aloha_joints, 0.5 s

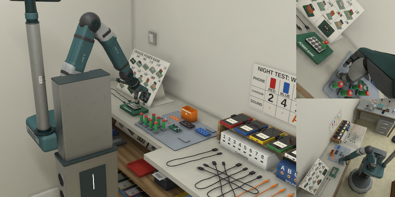R joints 83 17 134 -8 0, 131 -447 111, 0 0 -100, 12 -99 0, 13, tips 15 27 124, 16 67 125, 6 43 74. Torso joints 665. Base. Camera -1553 620 960, 77 -51 -38, -55 -83 0
[1.448, 0.298, 2.338, -0.137, 0.009, 0.13, 0.015, 0.027, 0.124, 0.016, 0.067, 0.125, 0.006, 0.043, 0.074, 0.665, 0.000, 0.000, 0.000]

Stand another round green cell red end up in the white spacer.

[1.551, 0.286, 2.419, -0.203, -0.004, 0.13, 0.015, 0.027, 0.124, 0.016, 0.067, 0.125, 0.006, 0.043, 0.074, 0.665, 0.000, 0.000, 0.000]
